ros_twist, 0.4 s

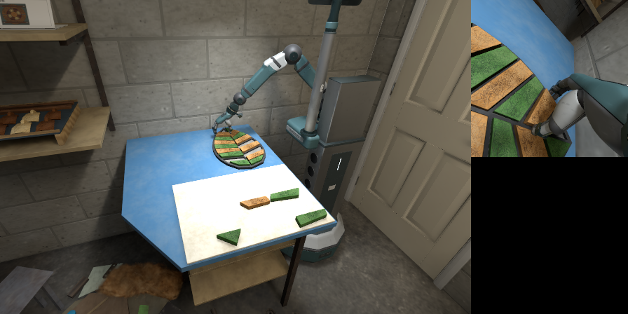R 263 554 40, 6 -10 -99, 24 97 -8, 72, tips 15 5 125, 21 94 126, 4 90 125. Base. Camera -999 917 711, 79 -28 -54, -32 -95 2

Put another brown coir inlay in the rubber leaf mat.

twist: {linear: {x: 0.002, y: 0.001, z: -0.009}, angular: {x: 0.00, y: 0.00, z: 0.00}}
gripper: {position: 0.078}
thumb: {thumb_x: -0.003, thumb_y: -0.033, thumb_z: -0.002}
index: {index_x: 0.002, index_y: 0.029, index_z: -0.003}
middle: {middle_x: 0.000, middle_y: 0.015, middle_z: 0.000}
cmd_vel: {linear: {x: 0.000, y: 0.000}, angular: {z: 0.000}}
